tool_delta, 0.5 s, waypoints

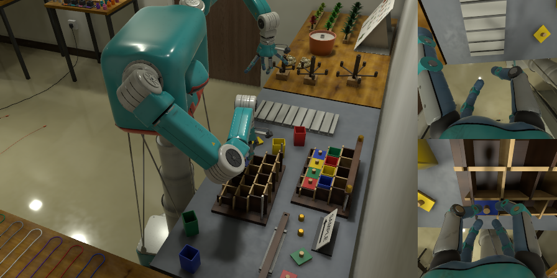R 85 948 1095, -1 100 -1, -92 -1 -40, 29, tips 0 -21 123, 27 0 124, 0 21 123, -21 0 123. L 203 816 1486, -1 100 0, 29 0 -96, 23, tips 0 18 123, 96 0 108, 0 -18 123, -92 0 112. Base. Camera 1045, -3 62 78, 100 5 0

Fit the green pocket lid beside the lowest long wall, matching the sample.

R682511459499501536501t500500500i495500499m500500500r499500500 L500500500500500500499i500500500m500500500r497500497 B500500500
